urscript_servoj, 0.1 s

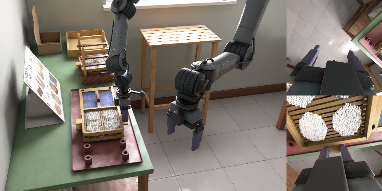R joints 43 16 -94 52 -47 -24 149, 410 -137 64, 0 1 -100, -50 -87 -1, 39. L joints 21 4 9 80 2 -102 -12, 545 338 309, 0 0 -100, 0 -100 0, 94. Torso joints 785. Base. Camera 1156 809 947, -57 -62 -53, -74 67 2
servoj([0.7542, 0.2787, -1.6381, 0.9152, -0.8202, -0.4102, 2.5941]) # right
rq_move(148) # right
servoj([0.3698, 0.0696, 0.1554, 1.4010, 0.0409, -1.7770, -0.2100]) # left
rq_move(0) # left
set_torso([0.785])
set_base([0.000, 0.000, 0.0000])

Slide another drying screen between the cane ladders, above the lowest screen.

servoj([0.7784, 0.3366, -1.6171, 1.0442, -0.8778, -0.4592, 2.6510]) # right
rq_move(252) # right
servoj([0.3693, 0.0699, 0.1554, 1.3977, 0.0408, -1.7733, -0.2100]) # left
set_torso([0.786])
set_base([0.000, 0.000, 0.0001])
